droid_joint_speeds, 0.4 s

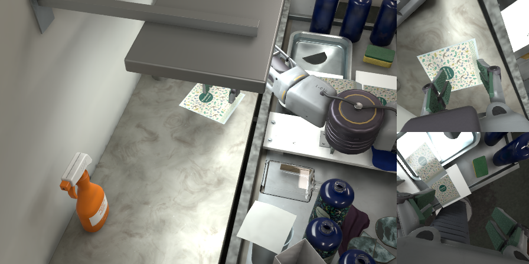R joints 102 24 -85 97 -78 98 -106, 508 4 296, 0 0 -100, 0 -100 0, 112. L joints 80 55 -72 52 80 -94 -64, 668 582 152, 0 0 -100, -87 -49 1, 70. Torso joints 280. Camera -77 1088 1032, 56 -32 -76, -51 -86 -1

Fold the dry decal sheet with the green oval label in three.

[0.00, 0.00, 0.00, 0.00, 0.00, 0.00, 0.00, 0.00, -0.05, -0.03, 0.00, -0.07, -0.01, 0.06, -0.04, 0.38, 0.000]
